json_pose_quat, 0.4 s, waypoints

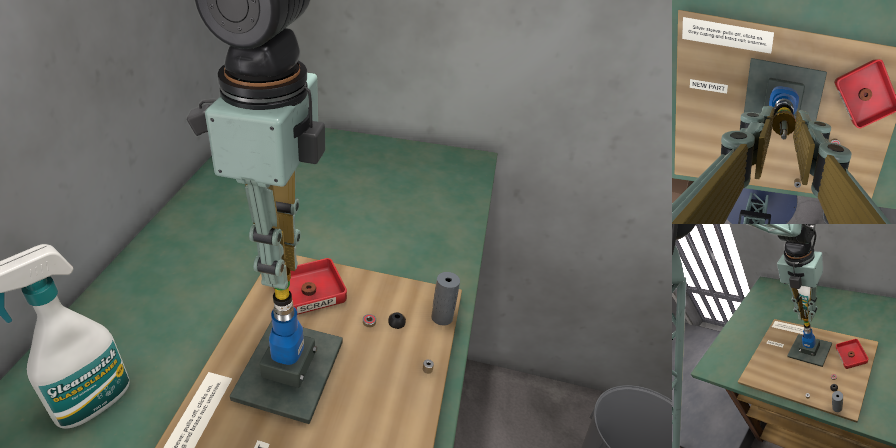R 796 -18 249, 1 0 -100, 4 -100 0, 25. Camera 555 454 727, 25 -74 -62, -95 -32 0
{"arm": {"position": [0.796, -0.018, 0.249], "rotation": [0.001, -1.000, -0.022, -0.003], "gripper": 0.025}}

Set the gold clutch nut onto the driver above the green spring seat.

{"arm": {"position": [0.795, -0.018, 0.248], "rotation": [0.002, -0.952, 0.306, -0.001], "gripper": 0.000}}
